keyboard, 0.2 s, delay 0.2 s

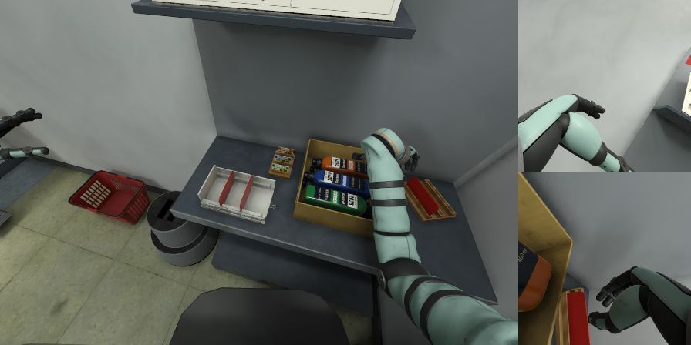R 437 466 373, 49 85 -21, 72 -25 65, 19, tips 13 24 105, 17 55 106, 3 55 105. L -414 245 289, 81 2 58, 56 22 -80, 81, tips 13 10 103, 18 -89 104, 3 -89 105. Base. Head 1 48. Camera 1421, 0 79 62, 100 0 0

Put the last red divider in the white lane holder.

R> d30 f13 s8 e11 j6 x1
